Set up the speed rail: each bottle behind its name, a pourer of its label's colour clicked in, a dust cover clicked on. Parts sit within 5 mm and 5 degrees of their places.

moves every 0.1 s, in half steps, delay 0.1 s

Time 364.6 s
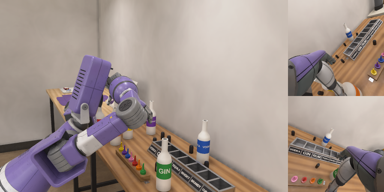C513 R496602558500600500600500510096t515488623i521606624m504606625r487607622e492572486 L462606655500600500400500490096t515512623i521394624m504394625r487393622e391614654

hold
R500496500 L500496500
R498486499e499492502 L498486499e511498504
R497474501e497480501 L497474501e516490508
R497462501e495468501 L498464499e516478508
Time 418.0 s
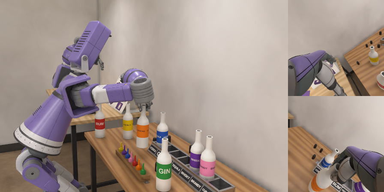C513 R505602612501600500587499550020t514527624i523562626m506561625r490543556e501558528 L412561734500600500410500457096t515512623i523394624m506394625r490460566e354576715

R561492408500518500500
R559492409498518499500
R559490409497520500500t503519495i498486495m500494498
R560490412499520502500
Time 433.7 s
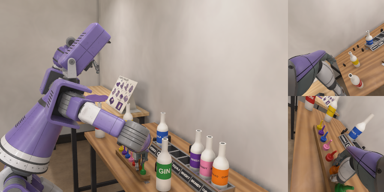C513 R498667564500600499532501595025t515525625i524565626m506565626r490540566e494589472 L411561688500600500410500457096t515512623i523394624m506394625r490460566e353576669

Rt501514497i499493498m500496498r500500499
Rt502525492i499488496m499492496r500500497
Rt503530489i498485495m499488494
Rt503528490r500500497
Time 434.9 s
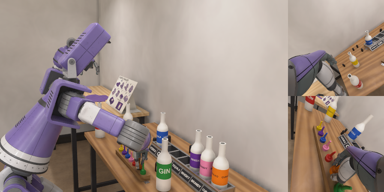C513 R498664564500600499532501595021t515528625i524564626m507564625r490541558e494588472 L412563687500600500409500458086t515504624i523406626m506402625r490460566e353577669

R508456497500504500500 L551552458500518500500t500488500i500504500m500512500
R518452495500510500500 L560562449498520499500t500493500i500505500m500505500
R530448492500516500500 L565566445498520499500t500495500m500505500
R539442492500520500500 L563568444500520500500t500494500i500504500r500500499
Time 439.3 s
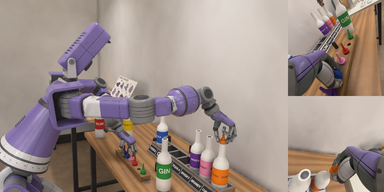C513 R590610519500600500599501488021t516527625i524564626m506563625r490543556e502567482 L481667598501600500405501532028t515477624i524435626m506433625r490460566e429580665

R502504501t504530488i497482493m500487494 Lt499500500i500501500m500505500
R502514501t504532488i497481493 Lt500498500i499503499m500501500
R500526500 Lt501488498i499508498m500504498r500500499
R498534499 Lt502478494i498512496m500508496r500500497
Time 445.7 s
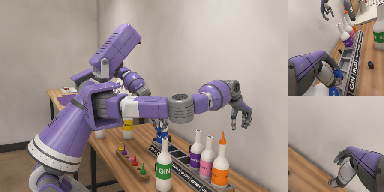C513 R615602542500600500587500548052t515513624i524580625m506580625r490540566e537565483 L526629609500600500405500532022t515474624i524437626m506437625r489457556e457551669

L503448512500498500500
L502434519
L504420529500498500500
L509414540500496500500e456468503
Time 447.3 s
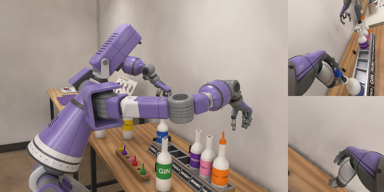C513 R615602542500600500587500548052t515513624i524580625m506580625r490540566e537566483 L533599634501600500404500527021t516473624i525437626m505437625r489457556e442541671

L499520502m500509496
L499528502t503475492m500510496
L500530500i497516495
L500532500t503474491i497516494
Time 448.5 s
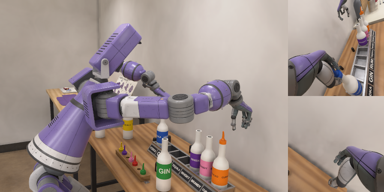C513 R615602542500600500587500548052t515513624i524580625m506580625r490540566e537566483 L533610634501600500404500527021t516473624i524437626m505438625r489457556e444545672

L500522500i497518493
L498528499
L499534502m500512495
L499534502i496516494m500513494
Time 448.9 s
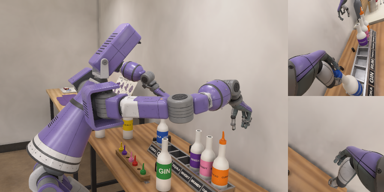C513 R615602541500600500587500548052t515513624i524580625m506580625r490540566e537565483 L533610634502600500404502527020t515474624i525438625m505438625r489457556e444545672

L499530502
L498520504e500512504
L498508504
L498502504
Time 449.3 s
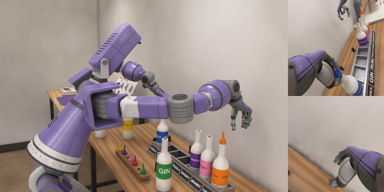C513 R615602541500600500587500548052t515513624i524580625m506580625r490540566e537566483 L533610634501600500404501527021t514474624i524438625m505438624r489457556e444545672

L499496502
hold
Lt503472491i498515495m500511495
Lt503478493i498512496m500509496
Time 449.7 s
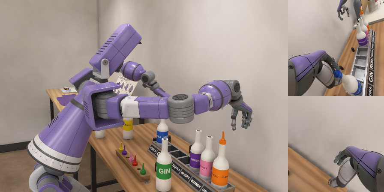C513 R615602542500600500587500548052t515513624i524580625m506580625r490540566e537566483 L533610634500600500404500527021t514474624i524438625m505438625r489457556e444545672

hold
Lt502483495i498510497m500507497
L500502500t500494499i500503499m500502499
L500504500t499500500i501500500m500499500
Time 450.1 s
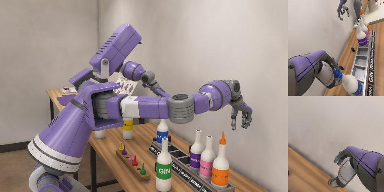C513 R615602542500600500587500548052t515513624i524580625m506580625r490540566e537566483 L533610634501600500404500527022t515474624i524438626m505438625r489457556e444545672

L500504500t500501500i500499500m500499500
Lt500501500i500498500m500498500
Lt500502500i499498500m500498500
L499498502t500505500i499493500m500494500r500501502
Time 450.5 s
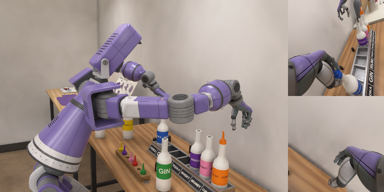C513 R615602542500600500587500548052t515513624i524580625m506580625r490540566e537566483 L533610634501600500404500527027t515476624i525435626m505435625r489457556e444545672

L497482501i499491499m500493500r500501505
L496470500t500502500i499491499m501494500
L496476500i500497500r501501506
Lt501499500i500501500r501501505
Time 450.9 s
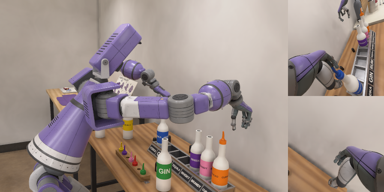C513 R615602542500600500587500548052t515513624i524580625m506580625r490540566e537566483 L532606634501600500404500527038t514480624i524425625m506428625r490459561e442544672

Lr500501504
Lr500501503
Lt500497500i500502500m500502500
L502500496t500495500i500504500m500505500r500500501
L505502494i500504500
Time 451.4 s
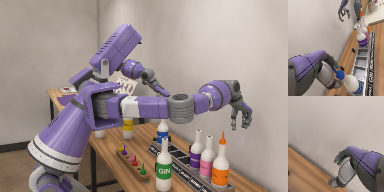C513 R615602542500600500587500548052t515513624i524580625m506580625r490540566e537566483 L532606634501600500404500527036t515479624i524428625m506428625r490460566e442544672

Lt500496500i500504500m500505500
Lt500496500i500504500m500505500
Lt500496500i500504500m500505500
Lt500496500i500504500m500505500
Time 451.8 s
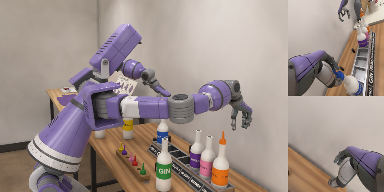C513 R615602542500600500587500548052t515513624i524580625m506580625r490540566e537566483 L533606634500600500404500527025t515473624i524433625m506434625r490460566e443544672

L500502500t500496500i500504500m500505500
L500506500t500496500i500504500m500505500
L500518500t500496500i500505500m500505500
L500526500t499496500i500505500m500505500
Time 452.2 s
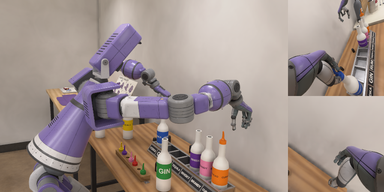C513 R615602542500600500587500548052t515513624i524580625m506580625r490540566e537566483 L533607634501600500404500527014t516468624i524438625m506441625r490460566e443544672

L497534501t499500500i500505500
L497540501i500505500m500504501
L496540503i500505500m500498501
Li500506500
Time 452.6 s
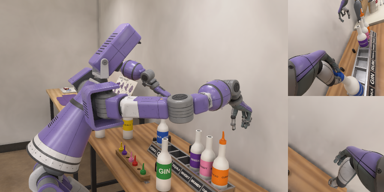C513 R615602541500600500587500548052t515513624i524580625m506580625r490540566e537566483 L534607633503600500404503527011t515471625i524443626m506445624r490460566e444544672

L494524504t501494499i499502499m500499501
L494510504t501488497i499505497m500503499r500500498
L496498503498500504500t502482495i498508496m500506498r500500497
L496488503t502482494i498509496m500507497r500500497
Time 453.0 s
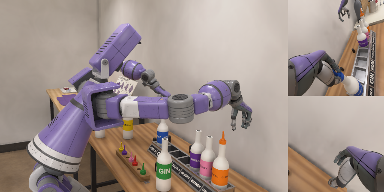C513 R615602542500600500587500548052t515513624i524580625m506580625r490540566e538566483 L533607633501600500404501527010t515469624i524444626m506445624r490460565e443544672

L497486501i497510496m500508496r500500497
Lt501485495i497510496m499509495r500500497
Li498507498m499511495r500500497
Lr500500497
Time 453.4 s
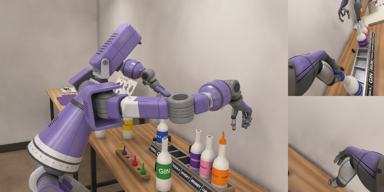C513 R615602542500600500587500548052t515513624i524580625m506580625r490540566e537566483 L533606634500600500404501527005t515465623i523447625m506444625r490460561e443543672

R499502502 L500498500t501490497i499505498m500508496
R495508511500498500500 L500502500t500496499i500501499m500502498r500500501
R489516523500496500500 L500506500t500500499i500499500m500499500
R483524540500494500500 Lt500501500i500498500m500498500
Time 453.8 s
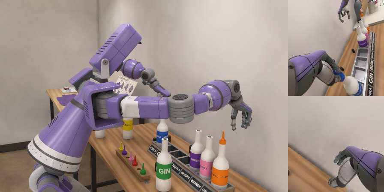C513 R615603543500600500587500549052t515513624i524580625m506580625r490540566e538566483 L533606634501600500404501527006t515466624i523447625m506444625r490460560e443544672

R478532554500492500500 Lt500502500i500498500m500497500
R473542569500490500500 Lt500502500i500497500m500497500
R468550580500488500500 L500500500t501506500i500492500m500493500r500500501
R464554587500486500500 L500490500t500511500i500486500m500488500r500500503
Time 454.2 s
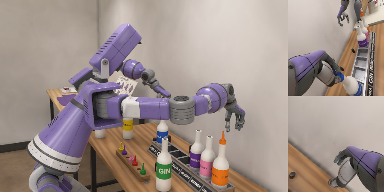C513 R610611555500600500584500555052t515513624i524580625m506580625r490540566e540569488 L533606634501600500404501527011t515469624i523444625m506441625r490460561e443544672

R465552585500486500500 L500476500t500516500i500481500m500483500r500500504
R465550585500488500500 L500466500t500515500i500482500m500484500
R465552585500488500500 L499462502500498500500t500509500r500500502
R464554587500486500500e511516554 L495462511500494500500
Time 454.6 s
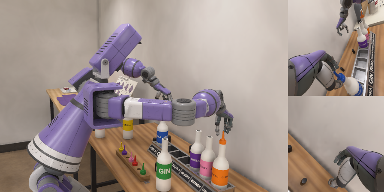C513 R603620571500600499579501561052t515513624i524580625m506580625r490540566e542572495 L533602634501600500404501527044t515483624i523425625m506424625r490460564e442542671

R465552585500486500500 L489464523500490500500r500500501
R466550584502488501500 L481468540500486500500e467502508
R463554586502488501500 L472470553500480500500e456510512
R464552587501488498500 L463472567500476500500
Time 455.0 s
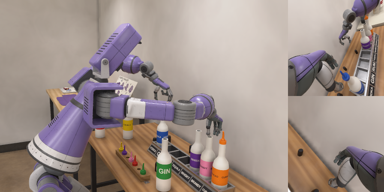C513 R596631589499600499573501569052t515513624i524580625m506580625r490540566e544577507 L531595638501600500402501521052t515487624i523420625m506420625r490460566e438541672

R464552585501486498500 L454474576500476500500
R465552585501486498500 L447478583500476500500
R465552585500488500500 L442486583502476501500
R465552585500488500500 L440490582502478501500
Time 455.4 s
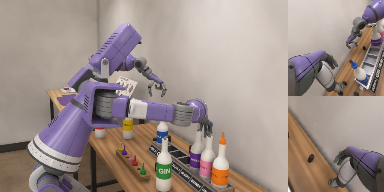C513 R588642608500600500566500575052t515513624i524580625m506580625r490540566e543583521 L521589654501600499400501503052t515487624i523420625m506420625r490460566e424544675

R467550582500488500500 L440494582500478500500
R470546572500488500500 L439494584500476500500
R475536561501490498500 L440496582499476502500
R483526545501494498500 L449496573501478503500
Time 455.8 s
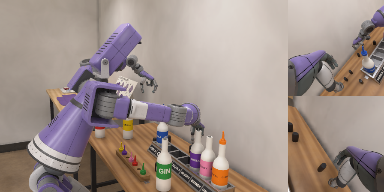C513 R581653625499600499559501581052t515513624i524580625m506580625r490540566e539589538 L509588671501600500401501486052t515487624i523420625m506420625r490460566e410552676

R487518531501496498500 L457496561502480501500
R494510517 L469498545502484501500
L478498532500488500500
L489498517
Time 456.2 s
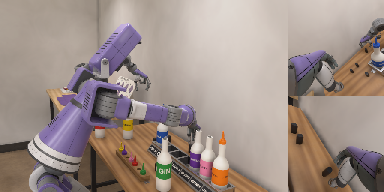C513 R578657632500600499556500583052t515513624i524580625m506580625r490540566e535591546 L499587685501600500404501472052t515487624i523420625m506420625r490460566e403559676

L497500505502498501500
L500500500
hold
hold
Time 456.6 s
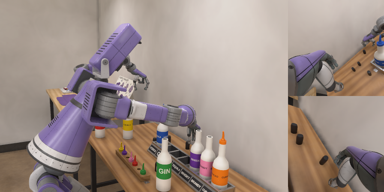C513 R578657632500600499556500583052t515513624i524580625m506580625r490540566e535592546 L498587687501600500405501469052t515487624i523420625m506420625r490460566e403560675

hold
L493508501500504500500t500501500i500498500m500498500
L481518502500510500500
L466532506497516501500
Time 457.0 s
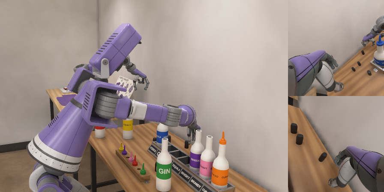C513 R579657632500600499556500583052t515513624i524580625m506580625r490540566e535591546 L497587687501600501404501471053t515487624i523419625m506420625r490460566e402560675

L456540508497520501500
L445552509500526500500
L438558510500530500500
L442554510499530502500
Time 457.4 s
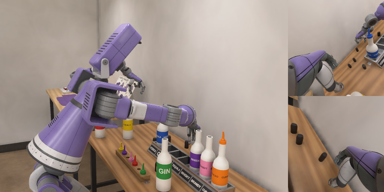C513 R579657632500600499556500583052t515513624i524580625m506580625r490540566e535591546 L488596688501600500401501485055t515488624i523418625m506418625r490460566e395572674

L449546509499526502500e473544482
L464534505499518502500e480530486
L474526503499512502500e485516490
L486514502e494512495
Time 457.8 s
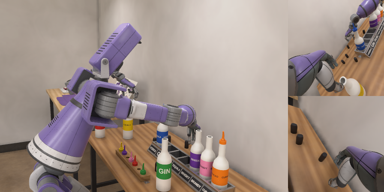C513 R578657632501600499556500583052t515513624i524580625m506580625r490540566e535591546 L478605690500600499400500503055t515488624i523418625m506418625r490460566e389583670

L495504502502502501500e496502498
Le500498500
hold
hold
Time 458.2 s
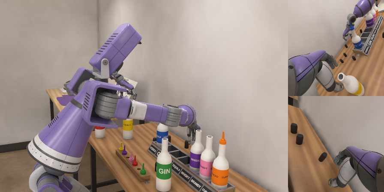C513 R578657632500600499556500583052t515513624i524580625m506580625r490540566e535592546 L476607690500600500400500506055t515488624i523418625m506418625r490460566e388584669

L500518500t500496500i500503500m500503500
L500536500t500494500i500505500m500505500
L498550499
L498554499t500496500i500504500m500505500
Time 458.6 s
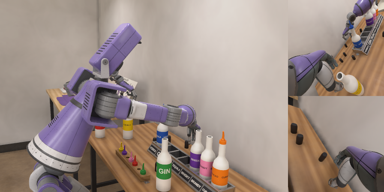C513 R578657632500600499556500583052t515513624i524580625m506580625r490540566e535591546 L476611690500600500400500506049t515485624i523421625m506421625r490460566e387585669

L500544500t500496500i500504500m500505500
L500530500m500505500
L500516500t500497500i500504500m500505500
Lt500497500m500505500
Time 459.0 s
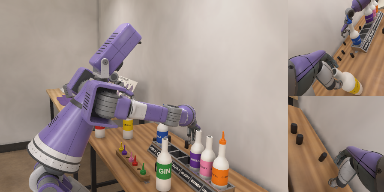C513 R578657632500600499556500583052t515513624i524580625m506580625r490540566e535591546 L476620690500600500400500506039t515480624i523426625m506427625r490460566e386588667

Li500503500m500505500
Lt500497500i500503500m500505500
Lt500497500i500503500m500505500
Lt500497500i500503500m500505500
